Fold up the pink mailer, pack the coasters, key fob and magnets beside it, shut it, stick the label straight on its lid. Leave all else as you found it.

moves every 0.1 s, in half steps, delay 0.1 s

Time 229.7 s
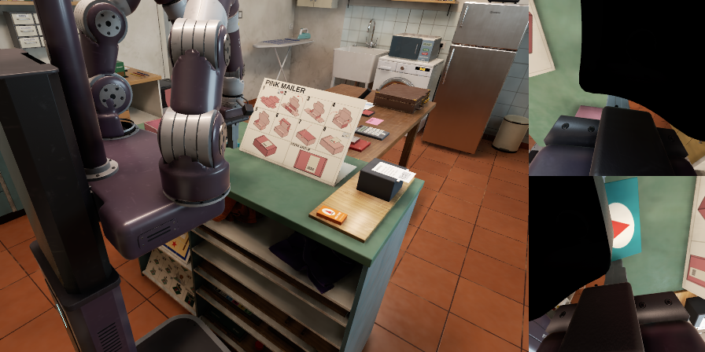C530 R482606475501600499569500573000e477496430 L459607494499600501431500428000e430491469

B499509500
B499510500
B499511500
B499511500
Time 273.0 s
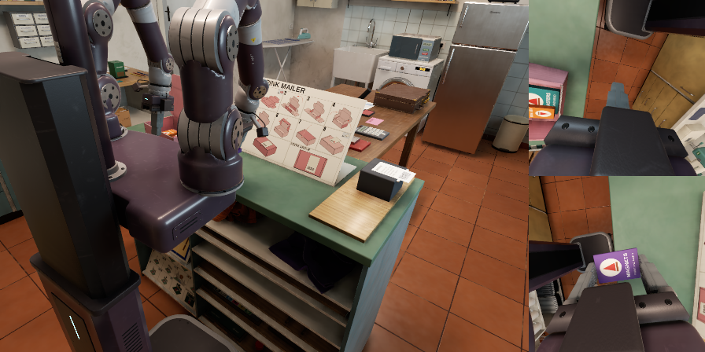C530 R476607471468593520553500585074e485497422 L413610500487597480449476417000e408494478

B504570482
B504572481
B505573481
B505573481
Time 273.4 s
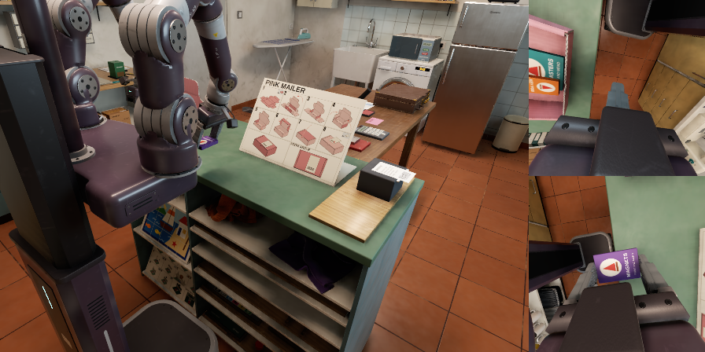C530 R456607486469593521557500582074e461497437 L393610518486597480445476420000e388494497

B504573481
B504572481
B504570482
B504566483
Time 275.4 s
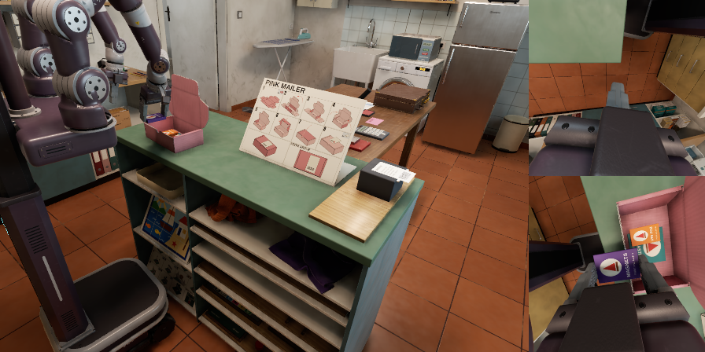C530 R402607536473593526569500572074e399497487 L344610577483597483433476430000e336494556

R565518546500498500500
R565536546
R554554536502500498500
R534566522
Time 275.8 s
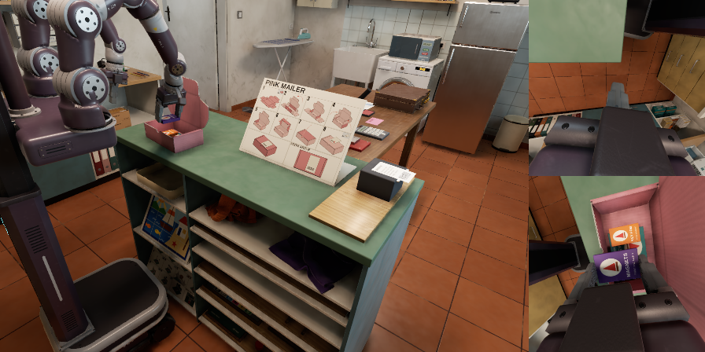C530 R414612545472593525568501573074e408504495 L344610577483597483433476430000e336494556

R515572510
R504566500
R498550498
R498532498
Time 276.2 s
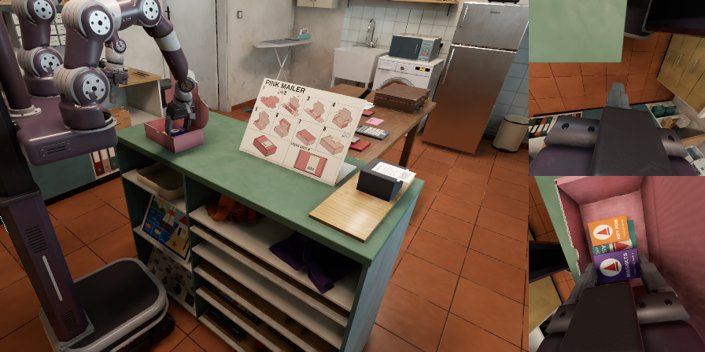C530 R419627549472593525568501573074e414516503 L344610577483597483433476430000e336494556

R498518498
hold
R498500498500500500510
R500498498500500500508
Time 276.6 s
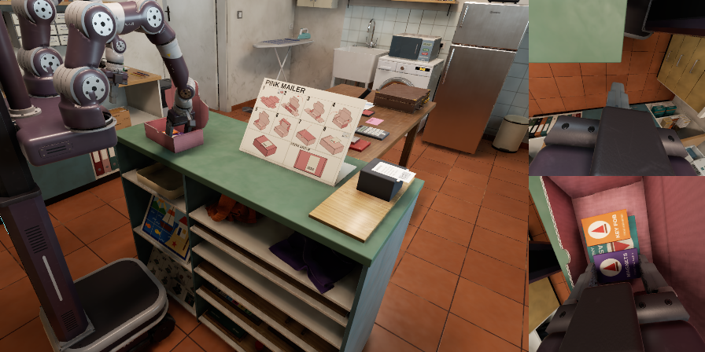C530 R419632549473593526569500573074e415519504 L344610577483597483433476430000e336494556

hold
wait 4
R498498498
R496498498
hold
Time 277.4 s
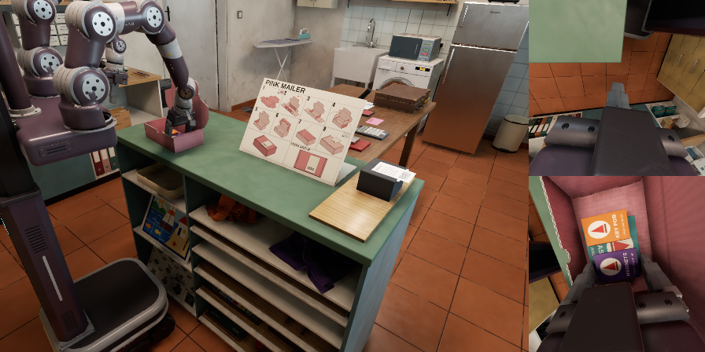C530 R419632549473593526569500573082e415519504 L344610577483597483433476430000e336494556

hold
hold
R500496498 L500496498
R500488498e502488502 L498486498e500488500
R500474498e502476502 L498474498e500476502
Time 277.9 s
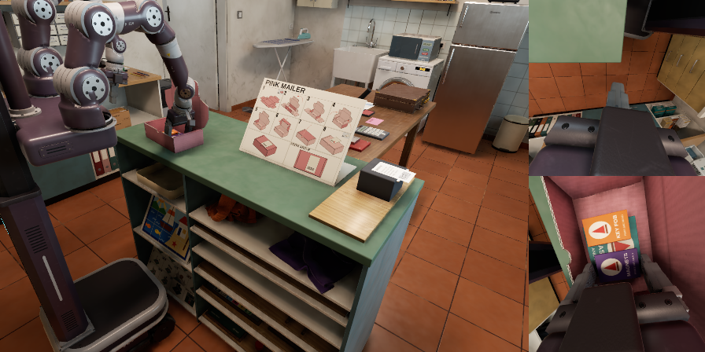C530 R419631549473593526569500573082e415519504 L344609577483597483433476430000e336494556

R498462498e502464502 L498462498e502464502
R498454498e500456500 L500454498e500456500
R498444498e498448498 L500444498e497450494
R500444498e500450498 L498446498e496452496
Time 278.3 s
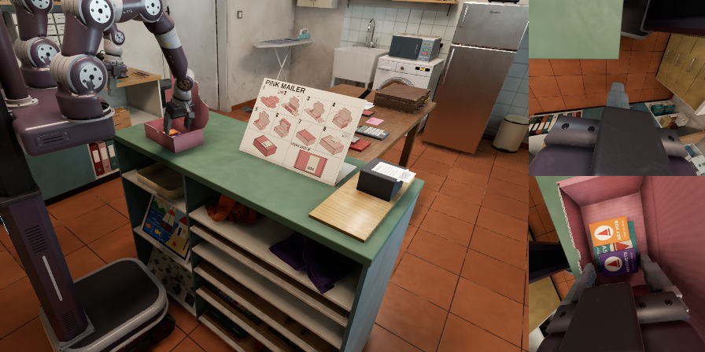C530 R418624549473593526569500573082e415512504 L344602577483597483433476430000e335486556

R500452498e502456500 L498452496e500456500
R500454500e502456500 L500454498e502456502
R500454500e500456500 L500454498e502456502
R500452498e500454500 L500454498e500454500
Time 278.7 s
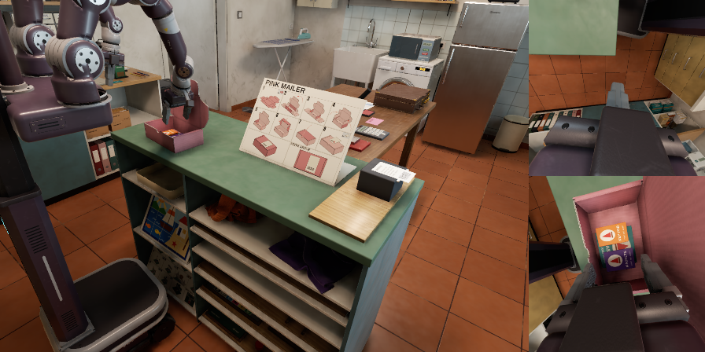C530 R419612549473593526569500573082e415501504 L344590577483597483433476430000e335476555

R498454498e502456500 L498454498e500456502
R498454498e502456500 L498454498e500456502
R498454498e502458500 L498454498e502456502
R500454498e502456500 L500454498e502456502
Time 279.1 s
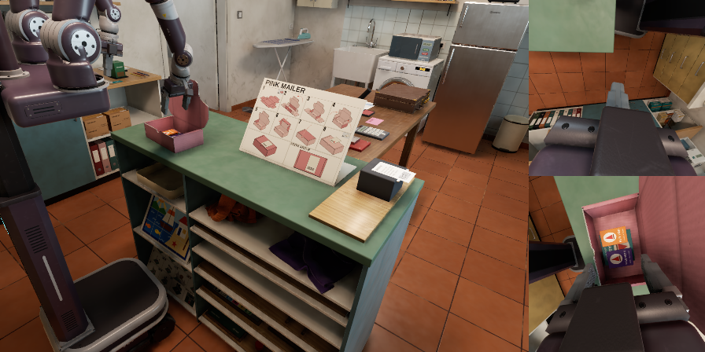C530 R418602549473593526569500573082e414491504 L344580577483597483433476430000e335466555

R500454498e502456500 L500454498e500456500
R498458498e502460500 L500458498e500458502
R498466498e504466504 L498466498e503462506
R500476498e504476504 L498476498e505472509
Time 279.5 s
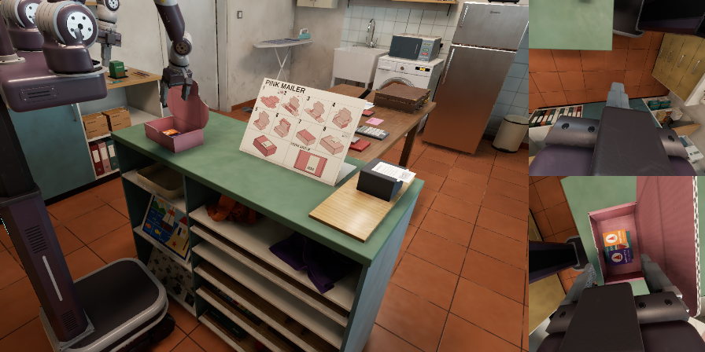C530 R418593549473593526569500573082e415482504 L344571577483597483433476430000e335457555

R500490498
hold
hold
hold
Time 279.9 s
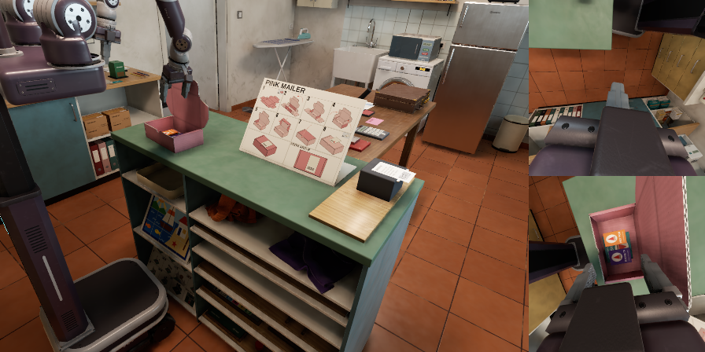C530 R419592549473593526569500573082e415479504 L344570577483597483433476430000e336454557

hold
R508498485
R521498472498500498484
R540498452496500496500
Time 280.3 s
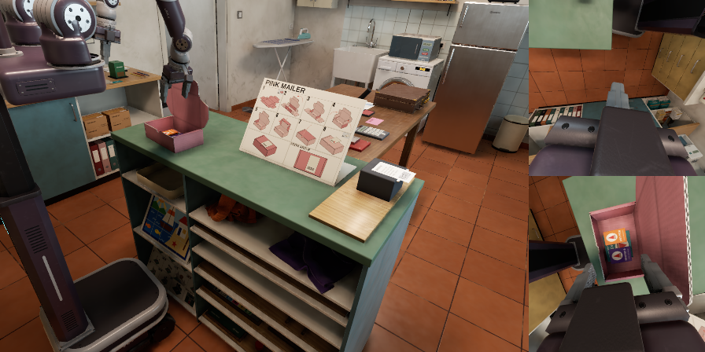C530 R420592547473593526569500573082e415479504 L344569577483597483433476430000e336453556

R556498434495500493472
R563498421493500493500
R568498419493500493479 L502500496
R568500433493500493500 L514506504500500496500
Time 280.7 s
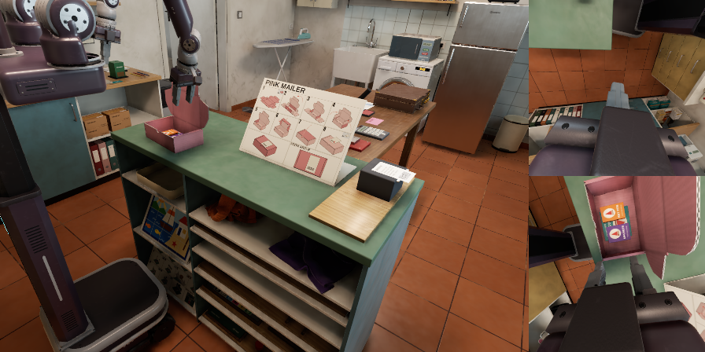C530 R432592533477595522569500573031e421477497 L344569577483597483433476430000e336453556

R566504451 L529516513499500492510
R560508485 L553532526496498485508
R557510513500500500505 L574544537496496479514
R555510530502500502500 L587552546495496473500
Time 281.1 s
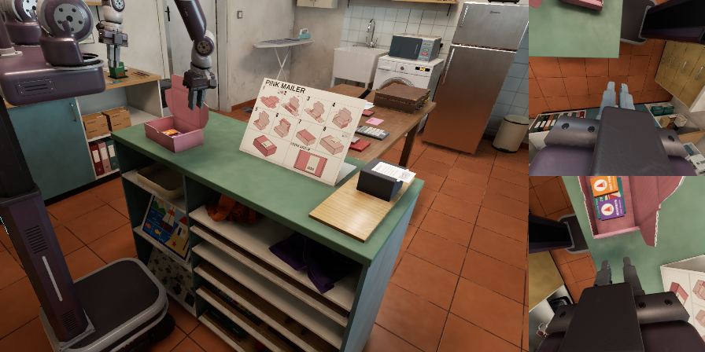C530 R446593526479596520569500573026e428478492 L353575581491598481432479430010e339457561

R554510538506500505505 L595556549495498471512
R552510540506500505500 L597556547495498471500
R552510538506500505505 L598554545497496472520
R550508536506500503500 L592550545497496472500
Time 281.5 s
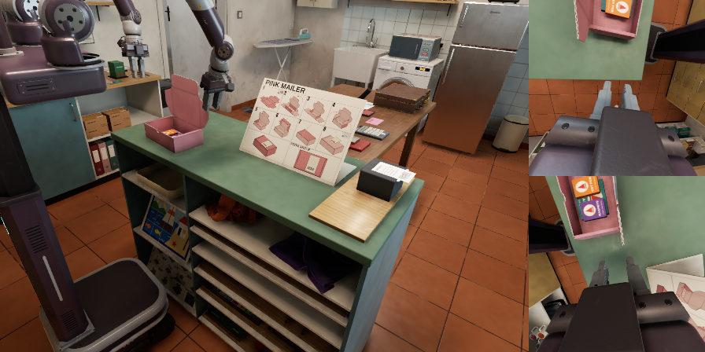C530 R458595534475594522568501573039e436486495 L374587591509597476430489429030e347470573

R545508533506500503503 L584546542497496473505
R533506526506502503500 L563534531499496478500
R520504516 L540522521500498484500
R509500507 L519508508
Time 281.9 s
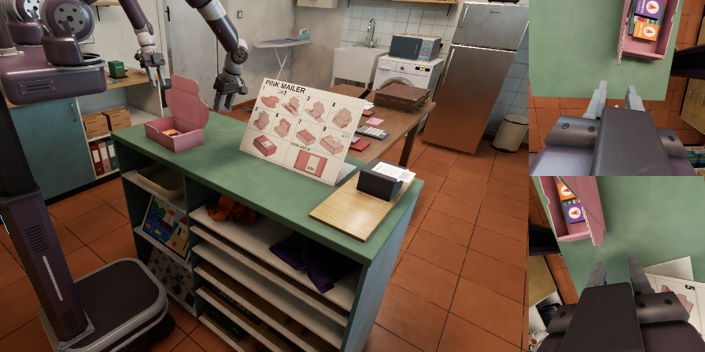C530 R467597541472593525569501573042e441495498 L390596599525593474431498428035e353484580

L504500500500498496500
hold
L498498500
hold
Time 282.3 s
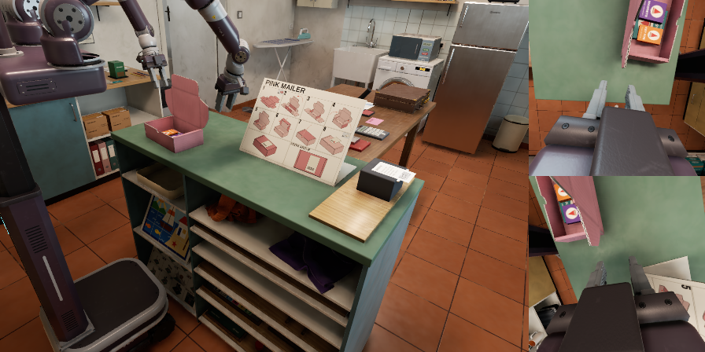C530 R467597541473593526569500573042e442496498 L391597600527593474431500427035e353486581

hold
R498498500 L500498500
R498498500
hold
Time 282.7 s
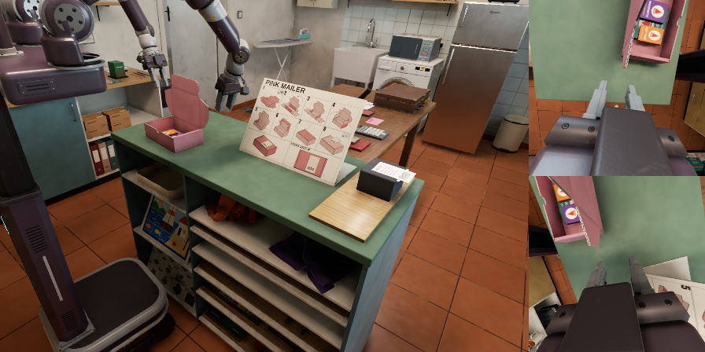C530 R467598542473593526569500573042e442496498 L391597600527593474431500427035e353486581

hold
R496498502 L505502489496500496500
R494500503 L517508476493500491500
R491502507502500502500 L529516457488500485500
R487504511 L541518444482500480500
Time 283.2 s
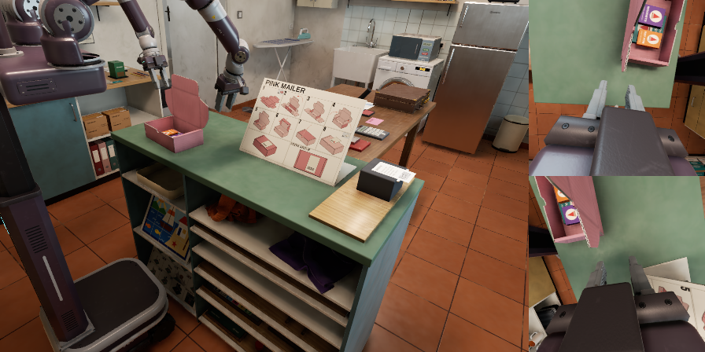C530 R467598542473593526569500573042e442496499 L393598598530591472432500427035e354488582

R485506512502500502500 L551516437482500480500
R485506512502498502500 L555512438484498482500
R485506512504498502500 L553508442486498484500
R484504514 L548502451489500487500
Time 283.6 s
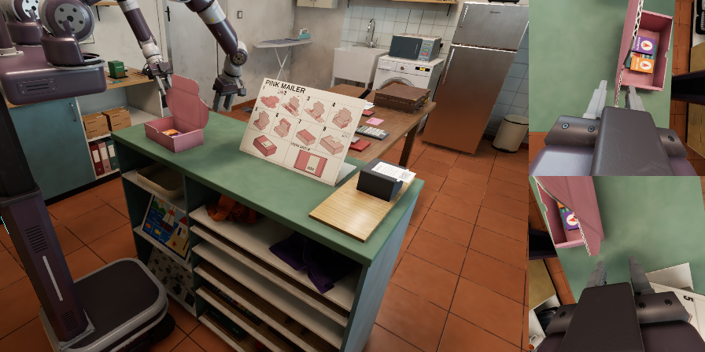C530 R464599545471592527568500573042e441498500 L404602586541582461432500427035e358494580

R484504514502500502500 L532500465493500491500
R486504513502500502500 L516500480495500493500
R489502509
R491502505502500500500 L500498498
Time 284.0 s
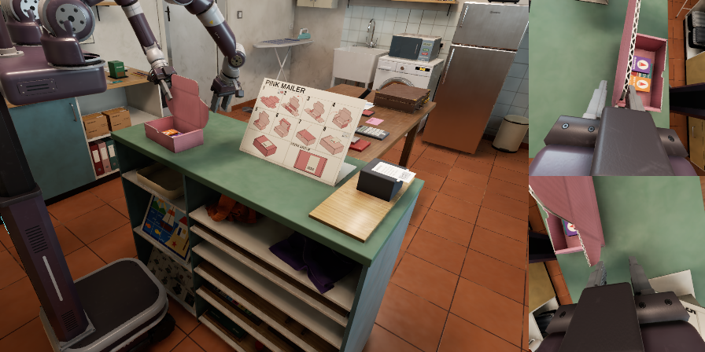C530 R461601548469591528568500573042e440500502 L411603578547577457432500427035e361497578

R494500501
hold
hold
L498498498500500500465
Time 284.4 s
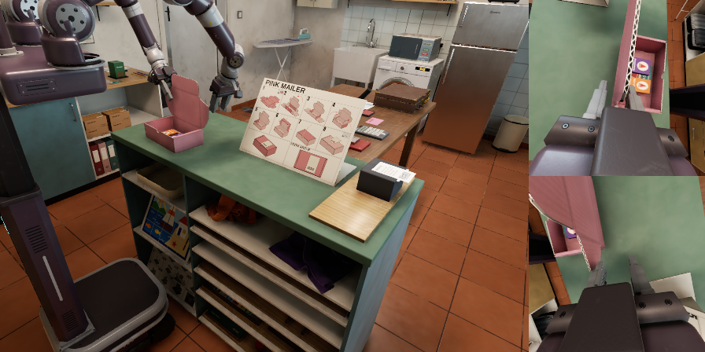C530 R460601549469591529568500573042e440500502 L411603578547577456432500427035e361498578

hold
hold
hold
hold
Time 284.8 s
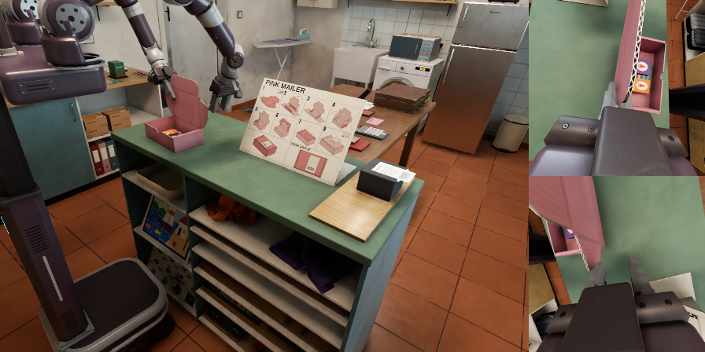C530 R460601549469591529568500573042e440500502 L411603578547577456432500427006e361498578

R494498495
R487498490502500502500
R479498486504500504500
R472498483506500505500
R464498484507500509500
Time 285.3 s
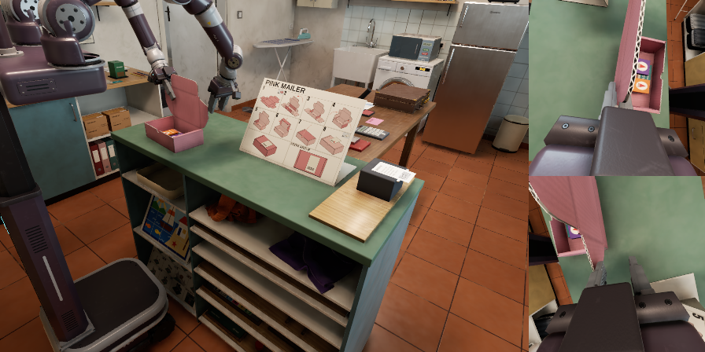C530 R459601548468590530568500573042e440499501 L411603578547577456432500427006e361498578

R457498489511500511500
R456500499513500514500
R457502505511500513500
R467500508509500511500 L502498498
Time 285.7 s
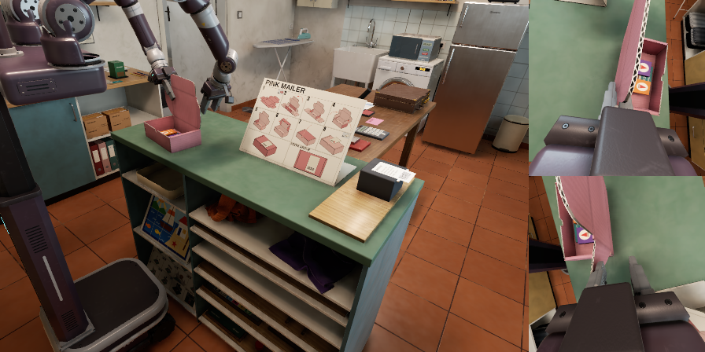C530 R451601546462585536568499573042e439498499 L411603578547577456431500428007e361498578

R475500509507500509500
R481500512507502507500
R480500514505502507500
R476500519505500507500
